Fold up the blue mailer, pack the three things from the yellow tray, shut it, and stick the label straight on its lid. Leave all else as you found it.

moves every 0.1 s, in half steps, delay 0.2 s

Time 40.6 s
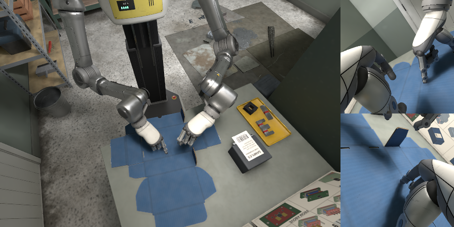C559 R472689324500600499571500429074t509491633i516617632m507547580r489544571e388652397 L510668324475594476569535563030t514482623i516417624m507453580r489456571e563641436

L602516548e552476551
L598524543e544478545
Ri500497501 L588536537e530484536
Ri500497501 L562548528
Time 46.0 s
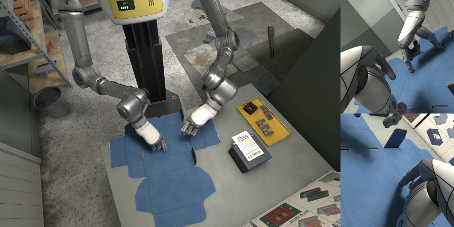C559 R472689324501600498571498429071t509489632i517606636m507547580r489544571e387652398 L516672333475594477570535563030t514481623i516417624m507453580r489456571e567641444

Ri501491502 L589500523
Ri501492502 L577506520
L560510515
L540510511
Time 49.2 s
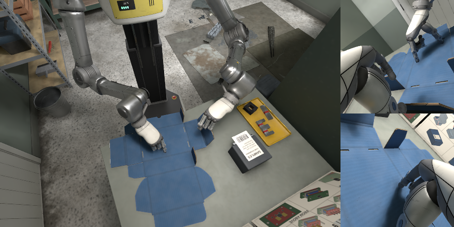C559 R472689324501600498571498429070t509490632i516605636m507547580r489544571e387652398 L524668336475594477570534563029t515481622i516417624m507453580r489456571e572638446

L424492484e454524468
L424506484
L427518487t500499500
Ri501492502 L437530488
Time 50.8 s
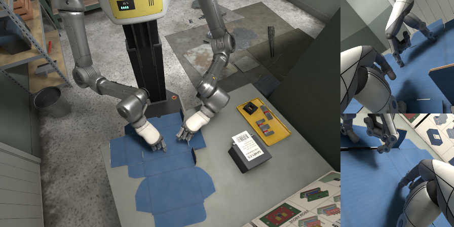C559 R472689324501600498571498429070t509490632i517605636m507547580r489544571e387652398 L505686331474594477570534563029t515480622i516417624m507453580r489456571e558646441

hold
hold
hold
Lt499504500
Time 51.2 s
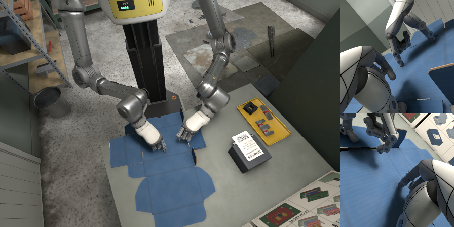C559 R472689324501600498571498429070t509490632i517605636m507547580r489544571e387652398 L505686331474594477570534563030t514481623i516417624m507453580r489456571e558646441

hold
hold
hold
Ri500492502
hold
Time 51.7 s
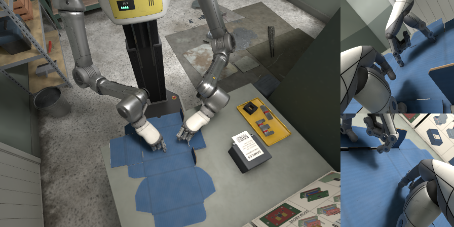C559 R472689324501600498571498429070t509490632i517605636m507547580r489544571e387652398 L505686331474594477570534563031t514482622i516417624m507453580r489456571e558646441

hold
Lt500502501
Ri501494501
hold
Ri501495501
hold
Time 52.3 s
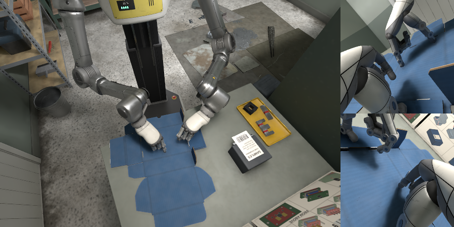C559 R472689324501600498571498429070t509490632i517605636m507547580r489544571e387652398 L506686331474594477570534563031t514482623i516417624m507453580r489456571e558646441

Lt500501500
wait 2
Ri500495501
R497508504 L497498499
R495480503 L482484496
R491444505t501507503i500494502 L465464494
R471428513496490493500t501508502i500498500 L463436495e485502481
R442440527492478486500t502509500i500498498 L475414500t500501501i500499501e496496480
R414462539490468481500t502508499i500496498 L483416502503496496500t499505506i500495505
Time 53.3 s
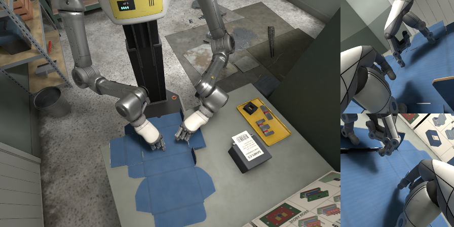C559 R471682325501600498571498430062t509495634i516600637m507547580r489544571e384651397 L502681330474594477570534563032t514483623i516417624m507453580r489456571e557647439

R404478544489464479500t501506499i500494498 L483438502506488494500t498507508i500492508
R397488546488464477500t501507497i499492495 L481468499512480493500t498509509i500490509
R396494544488464477500t502508494i500491492 L484490500516474492500t498511506
R403506540489464479500t502510491i500491490e367432535 L486502499517472489500t498511503i500491503
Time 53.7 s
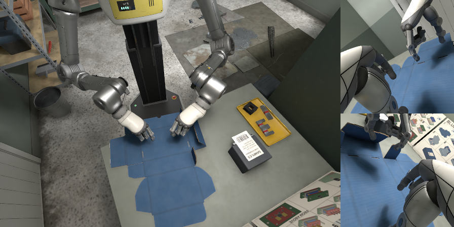C559 R452675333518598491585480451046t511507634i516592634m507547580r489544571e357647405 L498666330479596480565529570044t512490631i516408632m507453580r489456571e554647436

R417522535490468481500t501505494i500496495 L487504500516470487500i500489501
R445546525493480488500t501504495i500497496 L487506500516470487500t498509500i500490501
R473566512499492494500t500502499i500499500 L488508499516470487500t499508499i501489499
R494552506t500503501i501496499m500500498r500500498 L488512499517470489500t499508499
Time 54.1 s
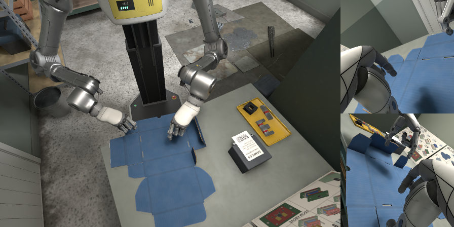C559 R437677340531594489590467470033t514516625i516584625m507547580r489544571e335635411 L496667330489599487553517583060t510501634i516396635m507453580r489456571e545650433

R500522500t500499500i500500499m500499500r500499500 L491514500517472489500i500496499
R501502502t500500499i500501500m500500501r500500501 L492534502511482492500
Ri499502500m500500501r500500501 L493558504
Rt501501498 L497568504
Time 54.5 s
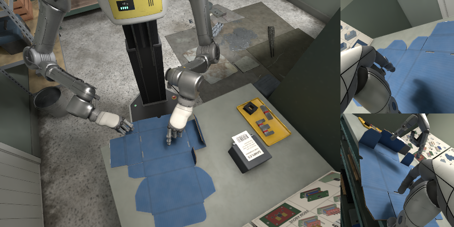C559 R435686340533594490590466471031t514517624i517582624m507547580r489543571e335635412 L493672330498600498535502594074t509510633i516388634m507453580r489456571e536651429

L499560503
L501546502
L501530502
L501514502
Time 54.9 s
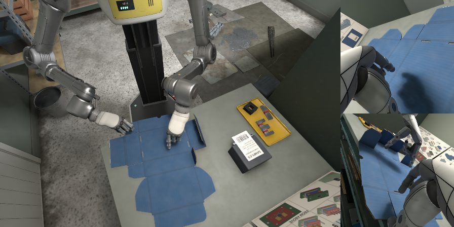C559 R435686340533594490590466471031t514518623i516583624m507547580r489543571e335635412 L493684330499600499535501594074t509510633i516388634m507453580r489456571e534653433

hold
hold
hold
hold
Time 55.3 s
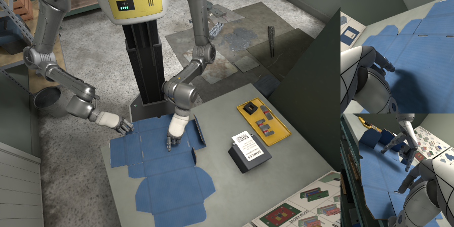C559 R435686340533594490590466471031t514518622i516583624m507547580r489543571e335635412 L493686330499600498535502594074t509510633i516388634m507453580r489456571e534653434

hold
R504498503 L505498504
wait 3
R501512502 L501506502
R502524504 L501516502
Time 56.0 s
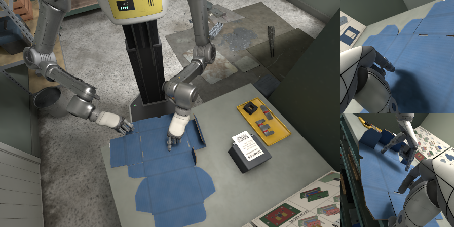C559 R435686340533594490590466471031t514518622i516583624m507547580r489543571e335635412 L493686330499600498535502594074t509510633i516388634m507453580r489456571e534653434

R507518505 L502520504
R512506505 L502518504
R514498506
R514496504
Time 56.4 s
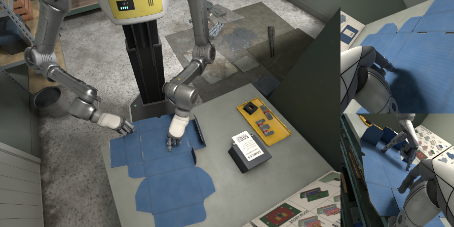C559 R436689341533594490590466471031t514518622i516583624m507547580r489543571e337636412 L493689330499600498535502594074t509511633i516388634m507453580r489456571e534654434

R511490503
R508480502t500502500 L503510505t500498501
R508472502
R511466503t501504500 Li501500500
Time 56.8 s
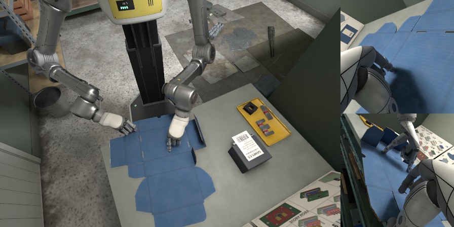C559 R438688341532594490590466471033t514515623i516583624m507547580r489543571e337637412 L493689330500600499535501594075t509512632i516388634m507453580r489456571e534653434

R516462505t501505500
R523458506t501506500 Lt500498501
R532458508t501507499
R541460510 Lt500497501
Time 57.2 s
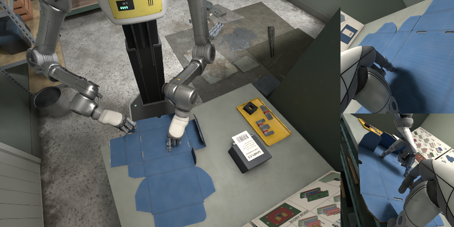C559 R440682342532594490590466471034t514515623i516583624m507547580r489543571e338637411 L493689330500600499535501594075t509511633i516387634m507453580r489456571e534653434

R556470511t501507499
R569482511e557538492
R577502513t501506501
R576514516
